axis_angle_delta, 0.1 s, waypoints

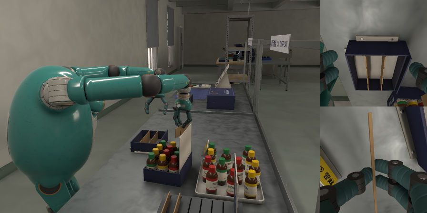R 580 -87 134, 1 10 -100, -60 80 7, 0, tips 0 -7 145, 12 7 146, -12 7 146. L 520 165 150, -22 -34 -92, 82 -58 1, 90, tips 0 54 146, 12 -53 147, -12 -53 147. Base. Camera 51 -1280 558, 31 92 -24, 94 -33 -2

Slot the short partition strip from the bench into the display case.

right position: -2.7 2.0 0.2; rotation: 0.00 -0.01 -1.00 14.0; thumb: 0.0 1.9 -1.1; index: 0.0 -1.6 -0.8; middle: 0.0 -1.6 -0.7
left position: 0.1 0.0 0.1; rotation: 0.00 -0.99 0.14 0.2
